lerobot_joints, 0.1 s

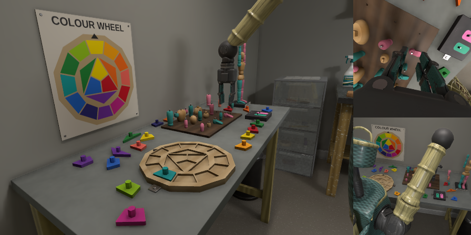R joints 143 8 12 102 -19 -44 82, 750 -180 96, 0 1 -100, -89 -45 0, 32. Torso joints 510. Base. Camera 62 570 297, 80 -53 -27, -56 -83 -4
{"j1.pos": 143.2, "j2.pos": 7.8, "j3.pos": 11.6, "j4.pos": 102.3, "j5.pos": -18.6, "j6.pos": -43.9, "j7.pos": 81.8, "grip.pos": 29, "t1.pos": 509.7, "forward.pos": 0.0, "left.pos": 0.0, "turn_left.pos": 0.0}

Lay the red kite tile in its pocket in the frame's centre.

{"j1.pos": 141.8, "j2.pos": 8.1, "j3.pos": 7.2, "j4.pos": 98.2, "j5.pos": -15.4, "j6.pos": -45.5, "j7.pos": 88.0, "grip.pos": 29, "t1.pos": 509.7, "forward.pos": 0.1, "left.pos": 0.0, "turn_left.pos": 0.0}
